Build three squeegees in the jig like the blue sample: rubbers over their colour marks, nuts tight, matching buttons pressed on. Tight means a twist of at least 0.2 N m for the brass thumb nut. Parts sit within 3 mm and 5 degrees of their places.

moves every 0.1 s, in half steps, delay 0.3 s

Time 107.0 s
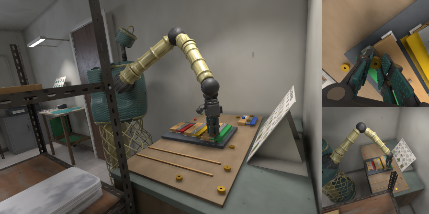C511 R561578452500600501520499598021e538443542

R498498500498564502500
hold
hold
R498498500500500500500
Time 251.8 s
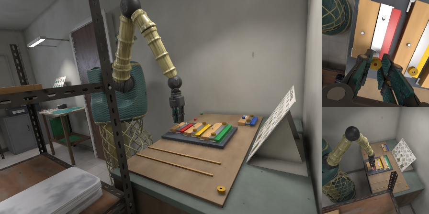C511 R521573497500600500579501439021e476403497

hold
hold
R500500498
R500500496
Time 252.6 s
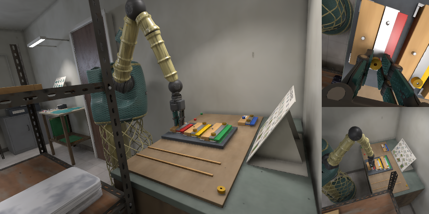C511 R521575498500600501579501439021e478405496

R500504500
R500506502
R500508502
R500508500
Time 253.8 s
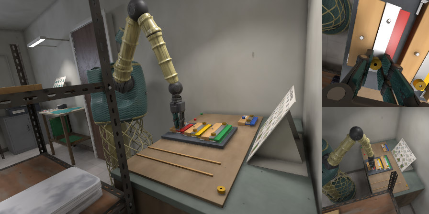C511 R521578497500600501579501439021e481406497

R500500500500546500500
R500500500498592500500
R502500500498608502500
R500500500500608502500
R500500498500608502500
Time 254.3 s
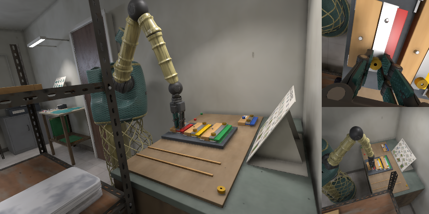C511 R521578497500600501563501422021e485405502

R500500498500608502500
R500500498500608502500
R498500498500610500500
R498500498500610500500
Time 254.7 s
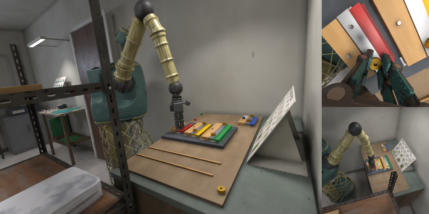C511 R522578497499600501485500401021e491404511

R498500498500608502500
R498500498500608502500
R496500498498608502500
R496500498498608502500
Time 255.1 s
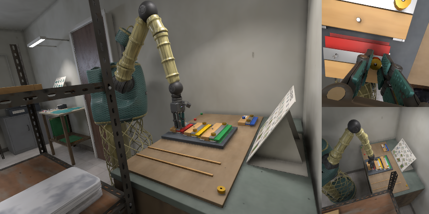C511 R522578497499600501417500445021e496404518

R496500498500608502500
R496500498500608502500
R496500498498610502500
R496500498498610502500
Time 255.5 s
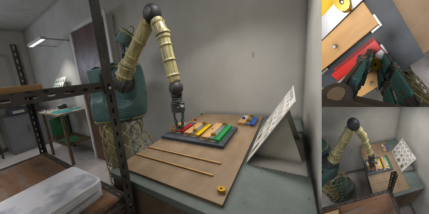C511 R522578497499600501403499524021e502405527

R496500500498608502500
R494500500498608502500
R494500500498608502500
R496500500498608502500e544534577
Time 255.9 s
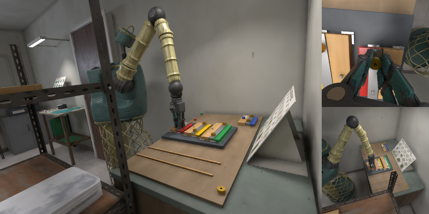C511 R522578497500600502453498588021e510408539

R496500500498608502500
R496500500500610502500
R498500500500610502500
R498500500498606502500
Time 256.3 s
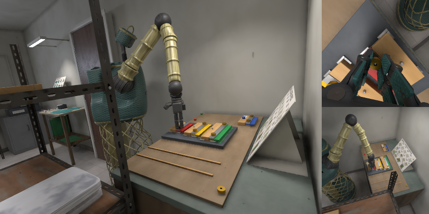C511 R521578497500600501533499594021e519414555

R498500500498598502500
R498500500500564500500e519526537
R498498500500524500500
hold
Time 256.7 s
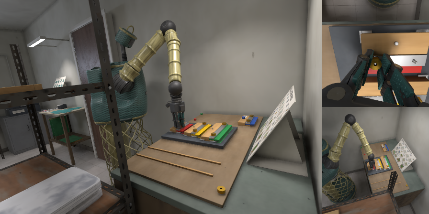C511 R521578498500600500595500532021e526423568

hold
R498498498500452500511
R498498498500406500500
R498500498500392500500
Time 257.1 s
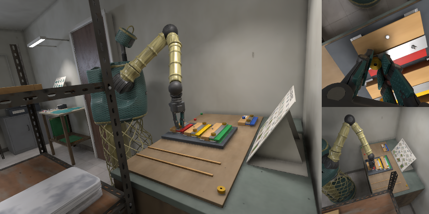C511 R521578498500600500598500522021e528424570

R500500500500392500500
R502498502500390500500
R500498502500390500500e463466435
R498498500500392500500
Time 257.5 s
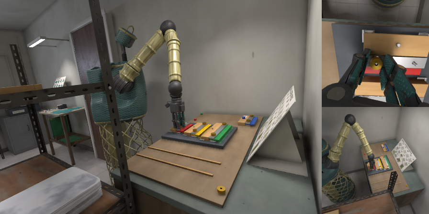C511 R521578497500600501564499577032e521417558

R500498500500392500500
R500500500500392500500
R500500500500392500500
R500498502502392500500
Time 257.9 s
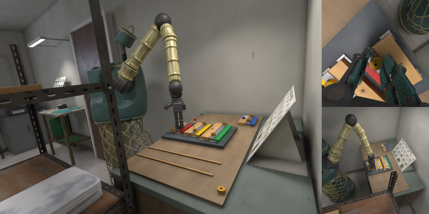C511 R521578497500600501486499599032e512409544

R500498502502392500500
R500498500500392500500
R500498500500392500500
R500500500500392498500
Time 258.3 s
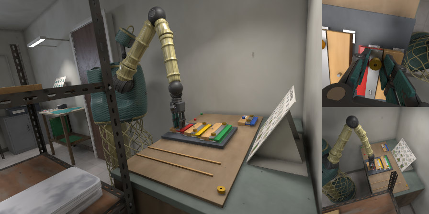C511 R521578497499600501417499556032e503405530

R500500500500392498500
R500498502500392500500
R500498502500392500500
R500498502500394500500
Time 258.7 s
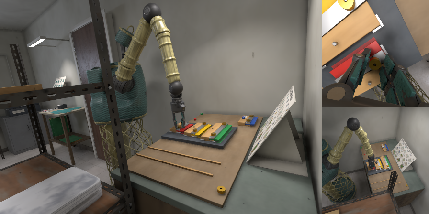C511 R521578497499600501403500476032e497404520

R500500500500394500500
R500500500500392500500
R500500500500392500500
R500498502500392498500
